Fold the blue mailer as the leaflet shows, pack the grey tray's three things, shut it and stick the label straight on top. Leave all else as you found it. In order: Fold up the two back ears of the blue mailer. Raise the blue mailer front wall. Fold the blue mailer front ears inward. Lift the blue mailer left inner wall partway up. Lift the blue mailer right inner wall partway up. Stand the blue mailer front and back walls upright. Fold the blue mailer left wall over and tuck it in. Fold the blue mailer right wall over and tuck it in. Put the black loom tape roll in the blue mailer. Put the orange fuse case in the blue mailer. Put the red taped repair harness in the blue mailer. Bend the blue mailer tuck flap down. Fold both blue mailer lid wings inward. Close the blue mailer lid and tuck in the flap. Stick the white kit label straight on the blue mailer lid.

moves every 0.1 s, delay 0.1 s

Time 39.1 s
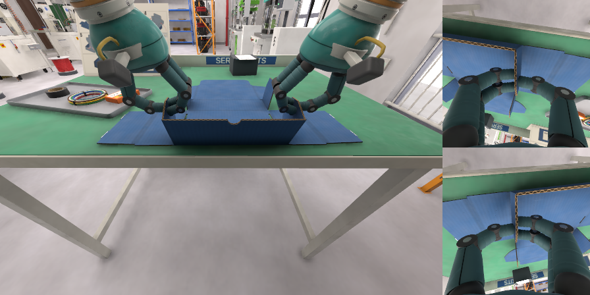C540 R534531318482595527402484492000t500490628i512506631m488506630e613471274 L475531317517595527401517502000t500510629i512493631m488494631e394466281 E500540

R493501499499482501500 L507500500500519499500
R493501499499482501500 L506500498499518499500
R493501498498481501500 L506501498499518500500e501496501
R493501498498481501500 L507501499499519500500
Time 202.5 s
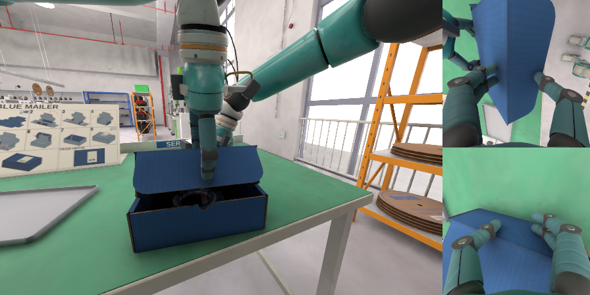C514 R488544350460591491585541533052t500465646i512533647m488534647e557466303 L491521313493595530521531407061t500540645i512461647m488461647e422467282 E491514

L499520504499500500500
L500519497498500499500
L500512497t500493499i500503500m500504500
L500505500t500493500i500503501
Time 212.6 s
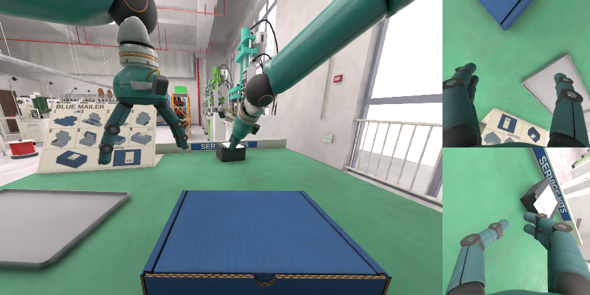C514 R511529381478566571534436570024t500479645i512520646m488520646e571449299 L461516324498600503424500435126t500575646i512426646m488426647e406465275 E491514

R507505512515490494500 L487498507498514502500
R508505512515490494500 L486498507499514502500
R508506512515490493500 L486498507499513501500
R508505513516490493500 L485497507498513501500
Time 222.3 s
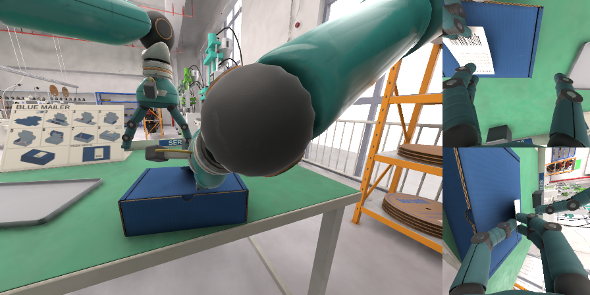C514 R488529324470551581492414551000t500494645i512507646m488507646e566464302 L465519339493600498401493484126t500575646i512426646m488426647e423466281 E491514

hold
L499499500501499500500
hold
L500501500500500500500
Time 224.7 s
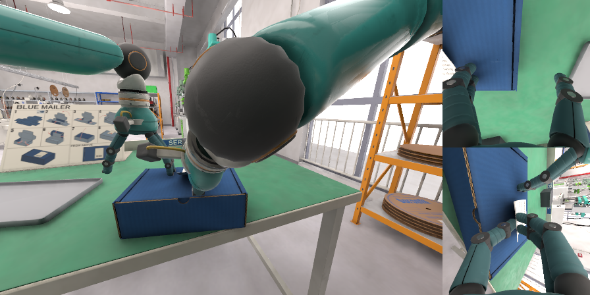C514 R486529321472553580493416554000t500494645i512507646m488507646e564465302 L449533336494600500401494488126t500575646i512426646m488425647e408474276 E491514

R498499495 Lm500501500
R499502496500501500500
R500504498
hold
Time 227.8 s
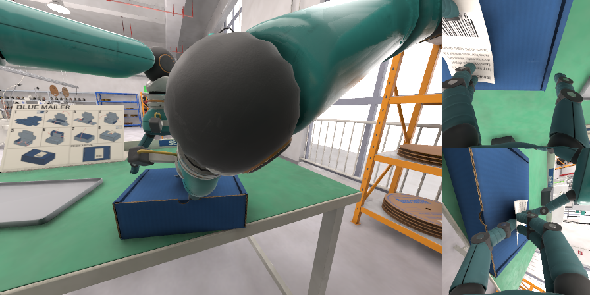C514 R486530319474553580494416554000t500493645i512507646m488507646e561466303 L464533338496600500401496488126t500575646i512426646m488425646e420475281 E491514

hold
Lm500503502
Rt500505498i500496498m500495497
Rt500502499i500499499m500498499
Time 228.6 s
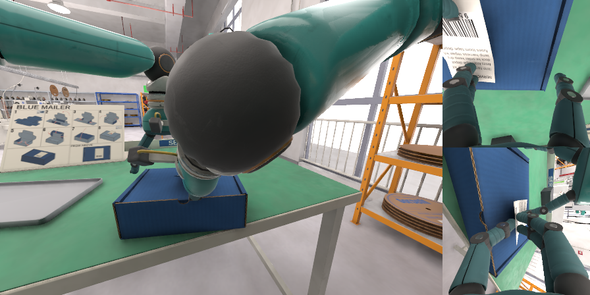C514 R486530319474553580494416554000t500491645i512508646m488508646e561466303 L464533338496600501401496488126t500575646i512426647m488425646e420475281 E491514

Rt500491500i500507501m500506501 Li500501500
Rt500491500m500505501
Rt500493499
Rt500496500m500502500
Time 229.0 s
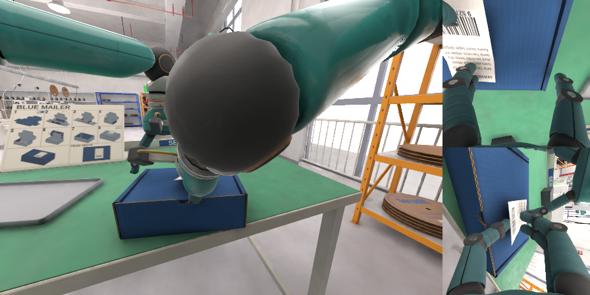C514 R486530319474553580494416554015t500482646i512515647m488514647e561466303 L464533338496600500401496488126t500575646i512426647m488426646e420475281 E491514

Ri500501500
Lm500504502
Rt500501500
R500500501t500502500
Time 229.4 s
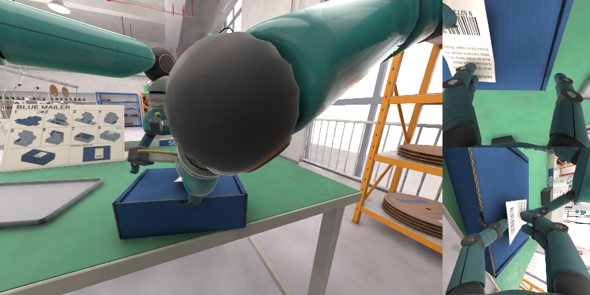C514 R486530319474553580494416554019t500479646i512516647m488516647e561466303 L464533338496600500401496488126t500575646i512426646m488426646e420475281 E491514

hold
Rt500502500
Rt500502500
R500500500
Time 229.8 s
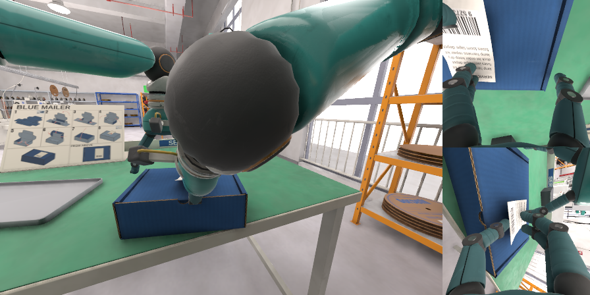C514 R486529320474553580494416554017t500482646i512516647m488516647e562466303 L464533338496600501401496488126t500575646i512426646m488426646e420475281 E491514

R501500497t500502500
R502501495
R502501494t500502499e497498500 Li500501501
R502500493 Lm500505502
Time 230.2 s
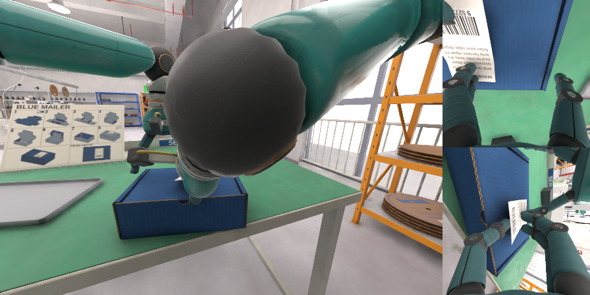C514 R486530318474553581494416554016t500483646i512516647m488516647e561466302 L464533338496600500401496488126t500575646i512426646m488425646e419475280 E491514

R501500492 L499507500
R502500490
R503500486t500502498
R503500484
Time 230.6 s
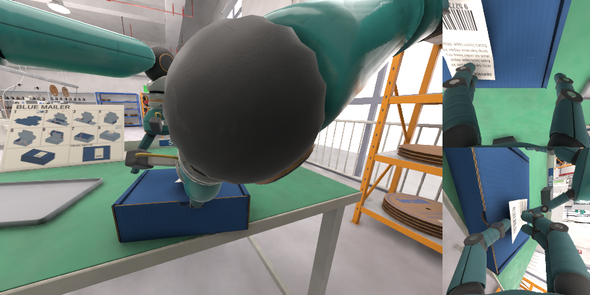C514 R488529315474553581494416553016t500483646i512516647m488516647e561467303 L464533338496600500401496489126t500575646i512424646m488424646e420475281 E491514

R503500484 Li500503501m500507503
R503499490t500500499 Li500504501
Rt500499501 Lm500508503
Li500505502
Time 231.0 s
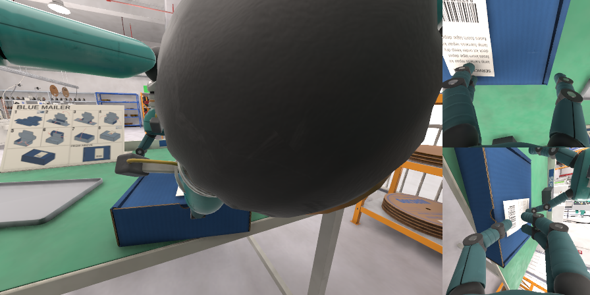C514 R488529311473553580494416554015t500484644i512516647m488516647e560468303 L464533338496600500401496489126t500575646i512424646m488424646e420475281 E491514

Rt500499501 Lm500509503
Li500505502
Lm500509503
R500501502 Li500505502
R499502502 Li500506502m500510503
hold
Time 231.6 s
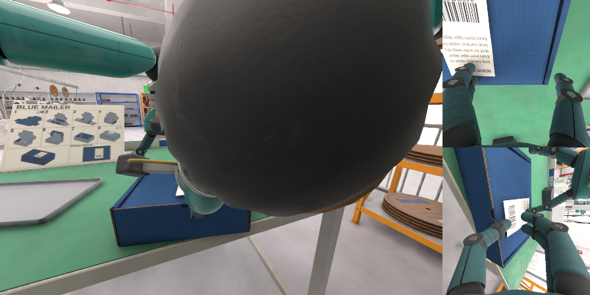C514 R488529311474553580494416554015t500483645i512516647m488516647e560468303 L465533338496600500401496489126t500575646i512425646m488425646e420475281 E491514

hold
Lm500510504
hold
R508496503495500499500t500505500i500494500m500495500e512488499
R523488508488500498500e538473496
R530485512484500497500t500505500i500494500m500495500e552468492 Li500506503m500511504
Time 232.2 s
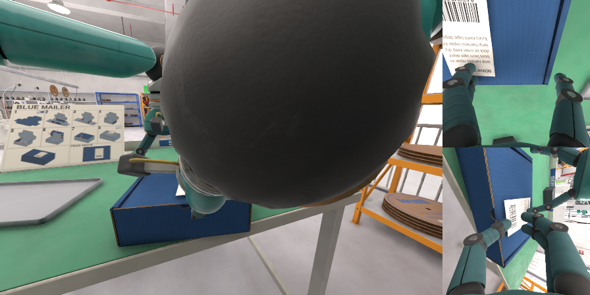C514 R491528312474558577493419558011t500485645i512513647m488514647e567462302 L465533338496600500401497489126t500575646i512425646m488425646e420475281 E491514

R528491512482500497500t500505500i500494500m500495500e549473488
R521498512481499498500t500505500i500494500m500495500e539480487 Lm500511504
R515503514481499498500t500505500i500495500m500495500 Li500506502
R512508514482499498500t500501499i500498499m500498499
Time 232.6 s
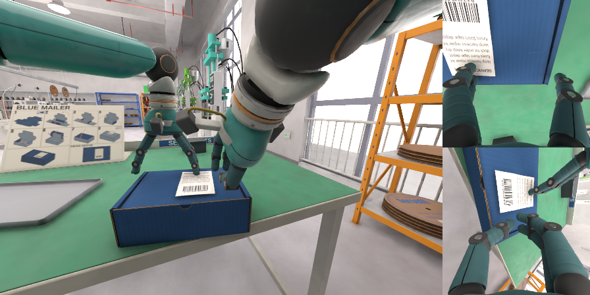C514 R502526316476577559490438578000t500492645i512506647m488508647e585453297 L465533338496600500401496488126t500575646i512426647m488426647e420475281 E491514

R511509514482499498500t500504498i500495498m500496498
R509511512484499498500t500507497i500493497m500494498 Lm500511504
R506512508489499499500t500508497i500493497m500494498
R503515504494499499500t500504498i500496498m500497499
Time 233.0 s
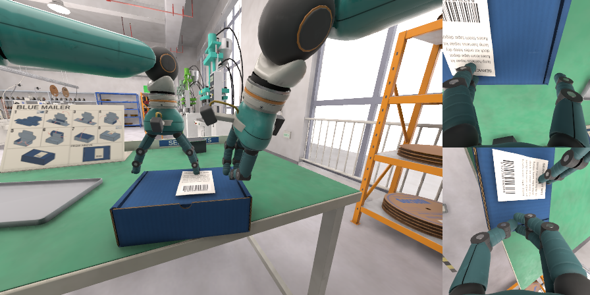C514 R507530321478590538488459590000t500495644i512503646m488504646e590452295 L465533338497600500401497488126t500575646i512426647m488426647e420475281 E491514

R501516502t500501500i500499500m500499500
R500512501m500499500 L497507497
Rm500499500 L498507492m500511503
R500504501t500503499i500496498m500497499 L499507488
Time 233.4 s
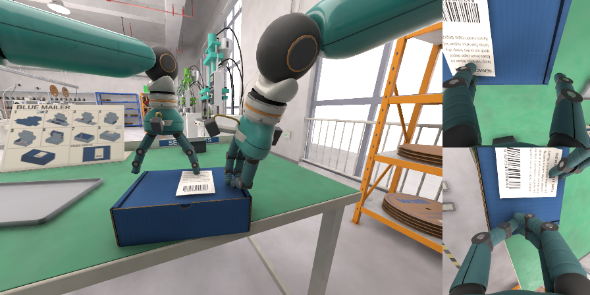C514 R507534321478591534487462592000t500496644i512504647m488504646e589455296 L465533338496600501401496488126t500575646i512427647m488426647e419475280 E491514

Rt500506498i500493497m500495498 L499508486m500510503
L500508485498500503500
L500507485i500503501m500508503
L501507485m500507503
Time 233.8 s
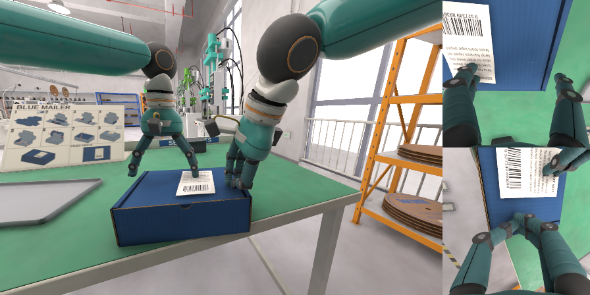C514 R507535321478591534487462592000t500497644i512503646m488504646e590455296 L465533333497600501401497486126t500575646i512428647m488429647e415475279 E491514

L501507485i500503501m500506502
L501507485i500503501m500505502e499498500
L501507485i500503501m500503501
L501507485
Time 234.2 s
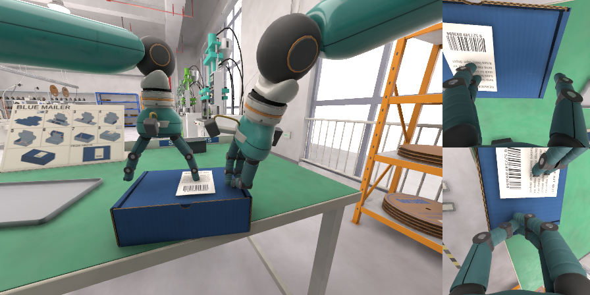C514 R507535321478591534487462592000t500497644i512503646m488504646e590455296 L466533328496600501401496485126t500575646i512426647m488430648e413475278 E491514

L501507485m500502501
L502506486m500503501
L502505486498501503500m500503501
L501505486498500503500i500501501m500503501
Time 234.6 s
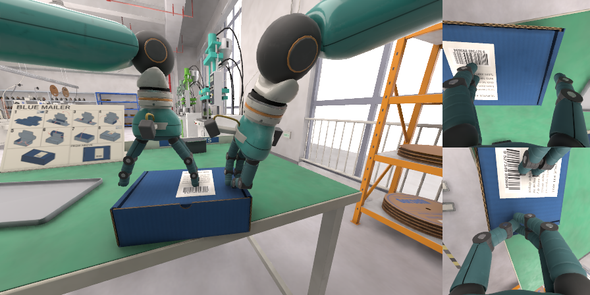C514 R507535321478591534487462592000t500497644i512503646m488504646e590455296 L467534322496600501401496486126t500575646i512428647m488427647e410475277 E491514

L501505486
Rm500495498 L501504489i500500501m500503501
L500504494i500501500
Li500501500
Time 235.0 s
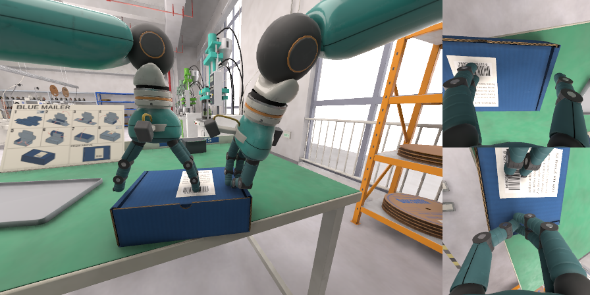C514 R507535321478591534487462592000t500497644i512503646m488504646e590455296 L468534317495600500401495485126t500575646i512427647m488427647e409475277 E491514

hold
L504504499m500503501
L511504500i500501500
L513505505m500501501
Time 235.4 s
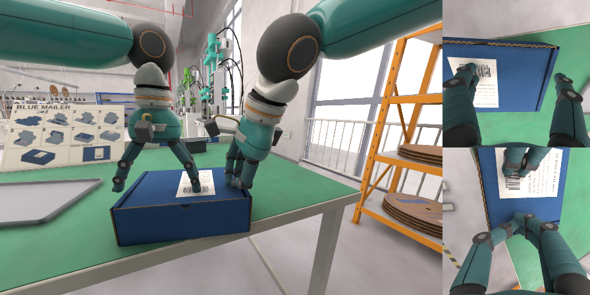C514 R507535321478591534487462592000t500497644i512503646m488504646e590455296 L469534317495600500401495485126t500575646i512427647m488428647e411475277 E491514

L509505512i500499500m500499500
L503505516
L499505518i500499500
L497504520m500501501
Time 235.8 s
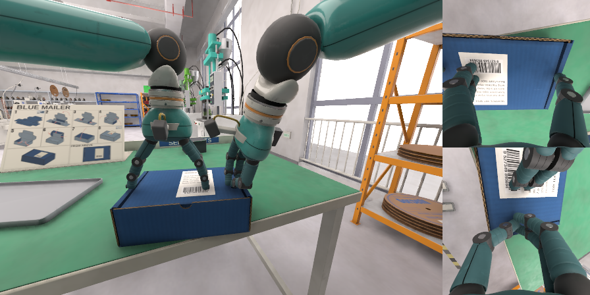C514 R507535321478591535487462592000t500497644i512503646m488504646e589455296 L472534322495600499401495486126t500575646i512426647m488426646e416475279 E491514

L496504520m500502501
L496504520i500501500m500503501
L496504520m500504501
L493504517m500505502
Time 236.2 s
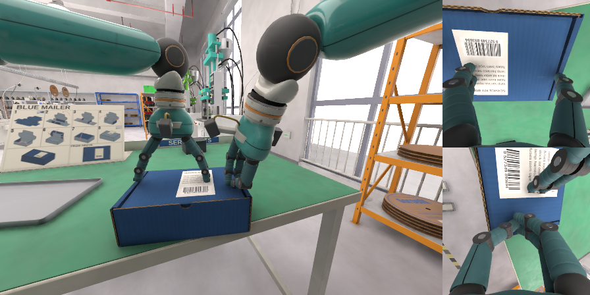C514 R507535321478591535487462592000t500497644i512503646m488504646e589455296 L472534330495600499401495487126t500575646i512425646m488423645e420475281 E491514

L488504512i500502501m500506503
L483504507m500508503
L480505503i500503501
L480505498m500510504
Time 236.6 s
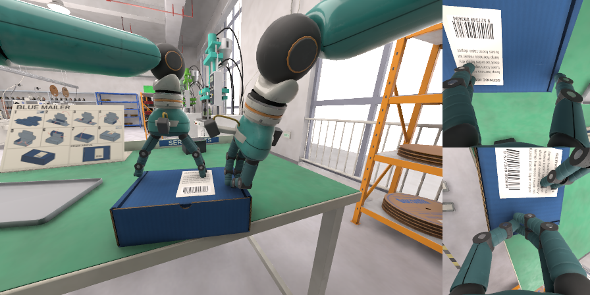C514 R507535321478591535487462592000t500497644i512503646m488504646e589455296 L467533334495600499401495487126t500575646i512424646m488423645e418475280 E491514

L481504494i500505502m500509504e486497495
L486504489m500510504
L494504485i500505502m500511504
L499505482i500505502
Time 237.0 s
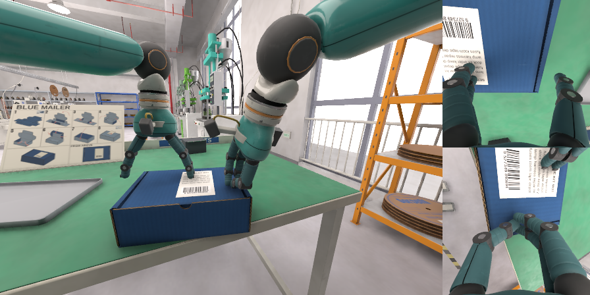C514 R507535321478591534487462592000t500497644i512503646m488504646e589455296 L461534331495600500401495486126t500575646i512425646m488425646e412474278 E491514

L500505480m500509503
L501505479
L501505480i500502501
L502505480
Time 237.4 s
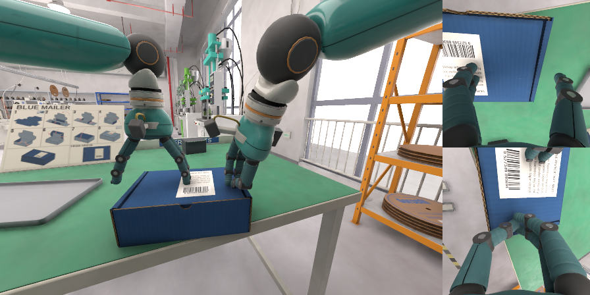C514 R507535321478591534487462592000t500497644i512503646m488504646e589455296 L462534324495600500401495485126t500575646i512428647m488428647e408475276 E491514

L502505480m500506502
L501505484i500501500m500505502
L500505491i500499500
Lm500504502
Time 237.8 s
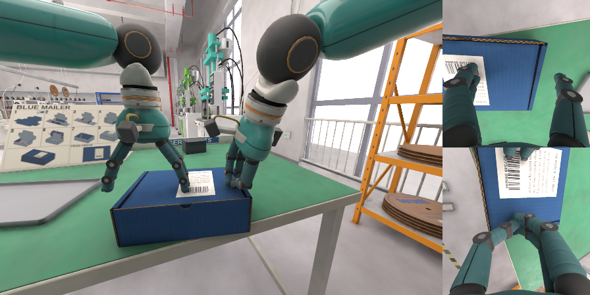C514 R507535321478591534487462592000t500497644i512503646m488504646e589455296 L463534316495600500401495485126t500575646i512428647m488428647e405475274 E491514

Lm500504501
Lm500503501
R500504504 L499505502i500499500
R499504510 L498505508i500499499m500503501
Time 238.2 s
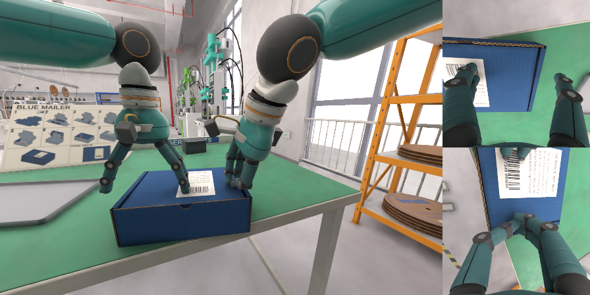C514 R507535322478591534486462592000t500497644i512503646m488504646e589455296 L463534317495600500401495486126t500575646i512427647m488428647e405475274 E491514

R499504515m500495498e496500502 L497505513
R498504517 L497505516m500503501
R498505517 L497505516m500503501
R498505517 L496505516
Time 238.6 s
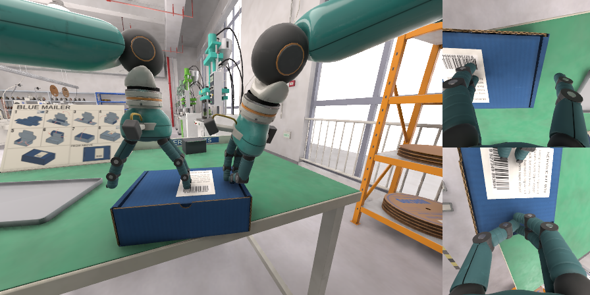C514 R506534328478591534487462592000t500497644i512503646m488503646e588455297 L462534322495600499401495487126t500575646i512425646m488426646e408475276 E491514

R499505516 L496505515e510497505
R499506516t500505498 L496505516m500505502
R499506514 L496505513
L497505507
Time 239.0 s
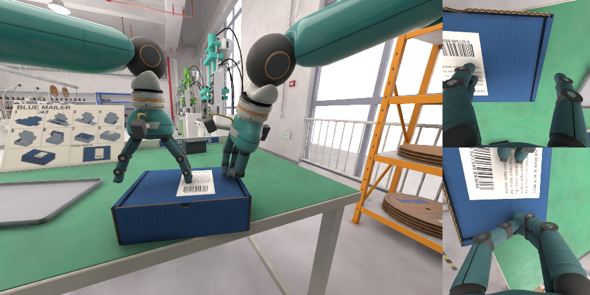C514 R505534334478591535487462591000t500497644i512503646m488504646e586455297 L461534328495600499401495487126t500575646i512425646m488425646e410475277 E491514

Li500502501
Lm500506503
R501506501499501500500
Li500503502
hold
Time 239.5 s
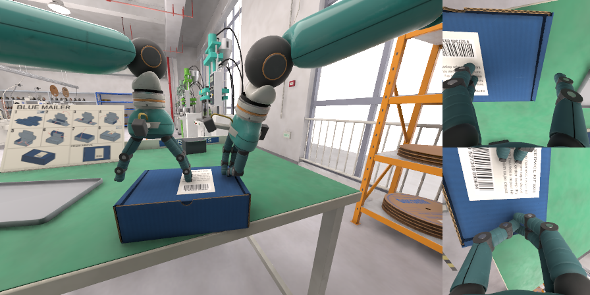C514 R505534334478591535487462592000t500497644i512503646m488504646e586456297 L461534328496600500401496487126t500575646i512425646m488425646e410474277 E491514

R501500501 L498499501
R501489501 L498488501i500504501m500506502
R507477500t500503498i500496498m500497498 L504480495501499502500m500506502
R517470497t500496500i500504500m500504500e518480488 L514480482504498501500i500500499m500500499
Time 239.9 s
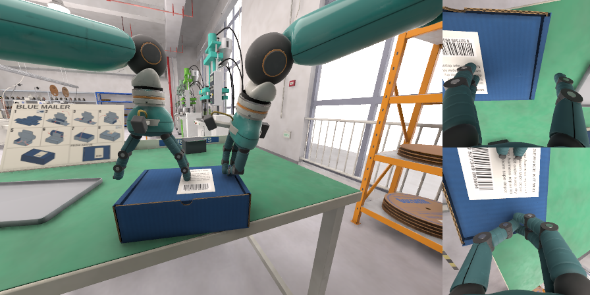C514 R506532334478591534487463592000t500497644i512503646m488504646e587454297 L461531328494600499401494486126t500575646i512427647m488429648e411473277 E491514

R527472493500499500500t500487501i500512500m500511501e527481483 L522489470505497500500i500498499m500496499
R536474493t500485501i500514500m500513501e535485478 L528496465507497499500m500495498
R540475493t500489501e538487474 L531500462508497499500i500498500
R541475493m500506500e536489472 L532501460507497499500
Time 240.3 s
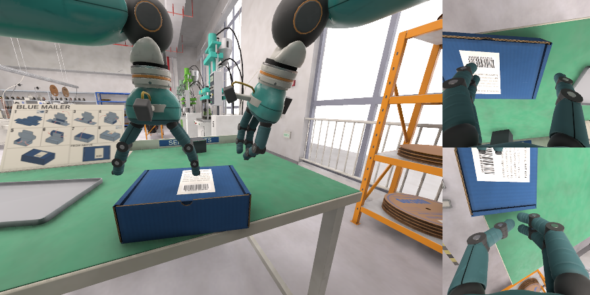C514 R517520332477591535487462592009t500486645i512512646m488512646e598447289 L470526317494600508402496482126t500575646i512427647m488427647e409470276 E491514

R540475492499499500500e535492470 L530505462507498498500
R540476492e534494468 L526513466506498498500
R531481495e523494475 L518521476504498499500
R514492498 L508530489
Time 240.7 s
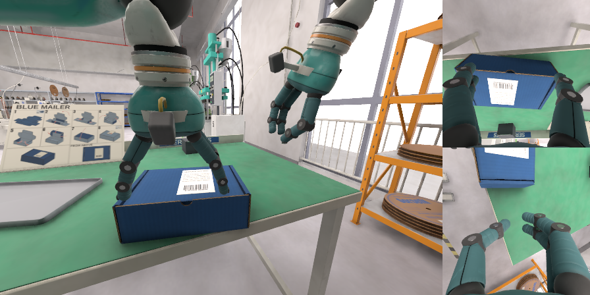C514 R535508328477591534486462592019t500481645i512518646m488518646e614443276 L482528301495598519402499478126t500575646i512426647m488426646e412472278 E491514

L501534499
R499502501500500499500 L499532505
L498523508
L498512511
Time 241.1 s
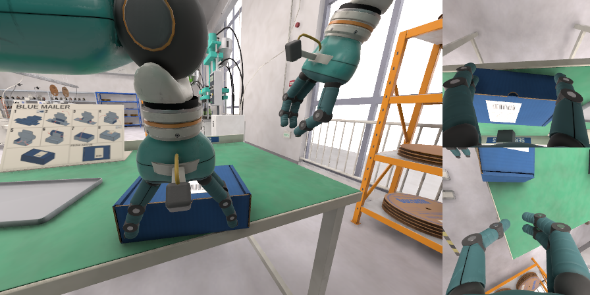C514 R539506328477591534486462591019t500481645i512518646m488518646e617442273 L484543299495598520403500477126t500575646i512426647m488426646e414481278 E491514

L498504514
L498501514
L498500514e501496500
L497500515e501495501
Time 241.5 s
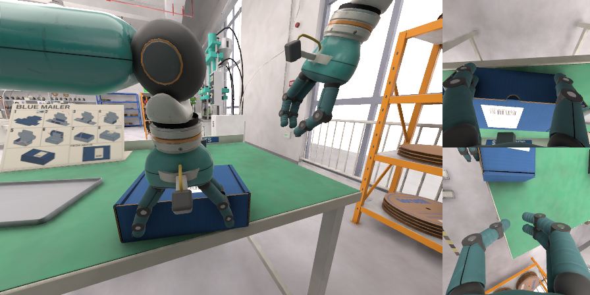C514 R538506328477591534486462591019t500481645i512518646m488518646e617442273 L483544305495598520403500478126t500575646i512426647m488425646e414481278 E491514

L497500515
R500501500 L497501515
L498500512m500501501
hold
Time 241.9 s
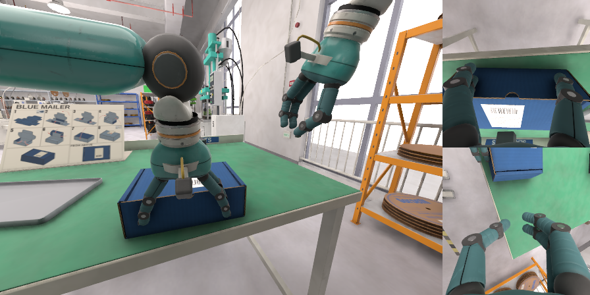C514 R538506328477591534486462591019t500481645i512518646m488518646e617442273 L482544312495598520403500478126t500575646i512426647m488425646e415480278 E491514

Lm500502501
hold
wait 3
R500500499
hold
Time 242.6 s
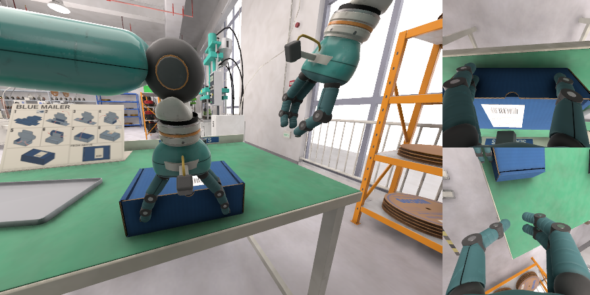C514 R538506328477591534486462592019t500481645i512518646m488518646e617442273 L482544312495598520403500478126t500575646i512426647m488426647e415480278 E491514

hold
hold
L501497491
L503490482
L503475484
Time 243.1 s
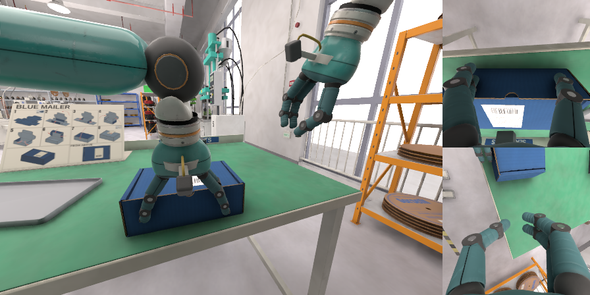C514 R538506327477591534486462592019t500481645i512518646m488518646e617442273 L482544311495598520403500478126t500575646i512426647m488426647e414480278 E491514

L500461491m500499500
L492456496499500500500
L483459498498500499500
L470469501497501498500
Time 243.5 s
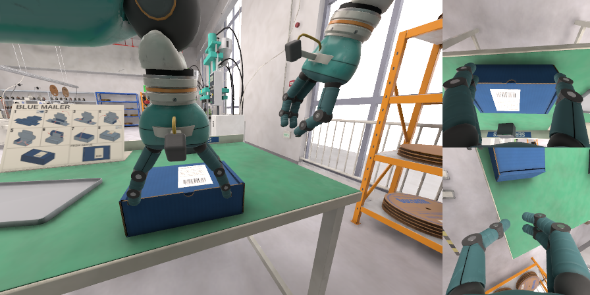C514 R538506327477591534486462592019t500481645i512518646m488518646e617442273 L481527306496598520403500478126t500575646i512426647m488425647e410470277 E491514

R500500500 L459479504496502498500
L454484505495502497500
L453485505495502497500e465490474
L453485505495502497500
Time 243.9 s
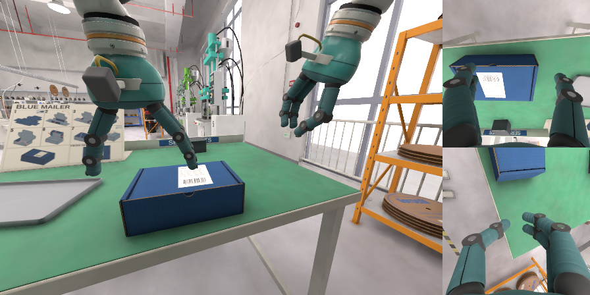C514 R539506327477591534486462592019t500481645i512518646m488518646e617442272 L463517307501599514402503480126t500575646i512426647m488425647e394466267 E491514

L453485505495502498500
L453486504495501498500
L453485504495501498500
L454484505496502498500
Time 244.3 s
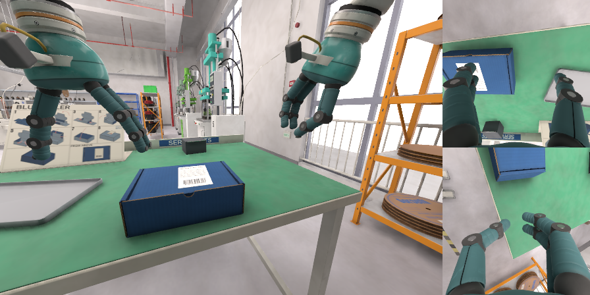C514 R539506327477591534486462592019t500481645i512518646m488518646e617442272 L442510308505600506402506482126t500575646i512426647m488425647e383463256 E491514

L457486504496502498500
L473492502497501498500
hold
hold
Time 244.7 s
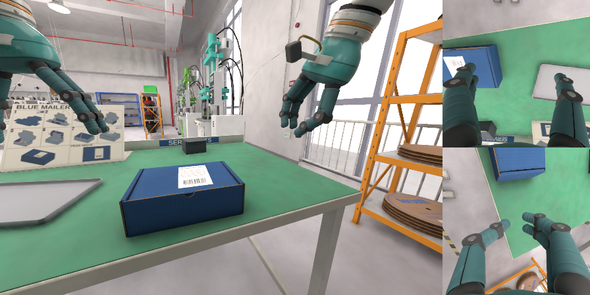C514 R539506327477591534486462592019t500481645i512518646m488518646e617442272 L428505309509600501402509484126t500575646i512426647m488426647e379462251 E491514

hold
hold
hold
hold
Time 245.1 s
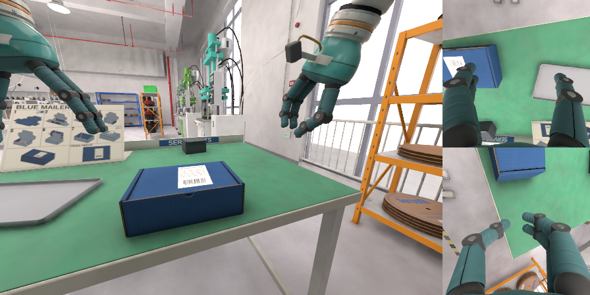C514 R539506327477591534486462592019t500481645i512518646m488518646e617442272 L428506309509600501402509484126t500575646i512426647m488426647e379462251 E491514

hold
hold
hold
hold
